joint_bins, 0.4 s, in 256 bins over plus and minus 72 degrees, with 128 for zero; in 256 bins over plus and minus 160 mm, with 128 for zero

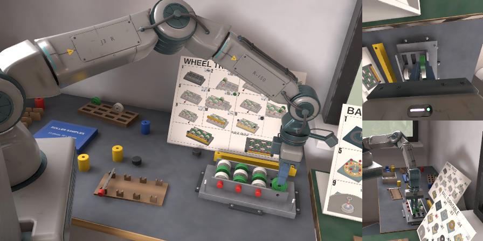R joints 64 72 -45 65 50 61 4, 109 -653 89, 0 0 -100, -90 43 0, 13. Torso joints 600. Base. Camera -526 -219 648, 85 -20 -50, -19 -98 7

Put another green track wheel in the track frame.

128 128 128 128 128 128 128 14 128 128 128 128
